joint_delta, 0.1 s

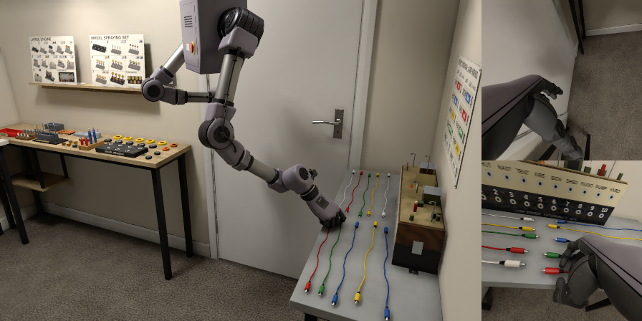R joints -29 14 83 -31 -27 107, 285 -405 -3, 33 24 -91, 44 -90 -8, 9, tips 15 29 108, 22 64 110, 5 44 74, -11 40 66, -27 37 60. L joints -52 2 136 0 -76 0, 90 280 137, -49 3 -87, -87 2 49, 96, tips 15 12 123, 26 -105 124, 5 -106 125, -16 -106 122, -40 -102 103. Torso joints 792. Base. Camera -380 -1298 646, 32 88 -35, 93 -35 -3

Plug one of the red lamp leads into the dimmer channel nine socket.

R505499490520506486493t500505500i499496500m500500500r500500500l500500500 L499503501501500502500t500500500 B500500500
